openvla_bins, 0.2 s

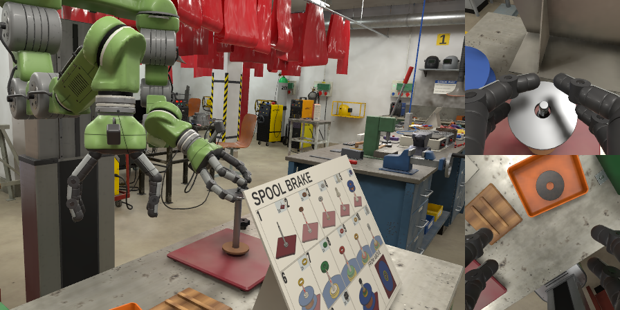R -187 85 611, -2 100 9, -96 0 -28, 96, tips 18 -56 146, 18 56 147, -18 56 147, -18 -56 146. L 21 72 868, 75 62 -23, -40 15 -91, 12, tips 18 18 143, 18 -10 141, -18 -41 147, -18 42 146. Base. Camera 1254, 5 -98 -18

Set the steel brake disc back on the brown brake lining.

128 128 128 128 128 128 194 128 128 128 128 128 128 128 128 128 128 128 128 127 137 130 128 128 128 24 128 128 128 128 128 128 128 128 128 128 128 128 128 128 128
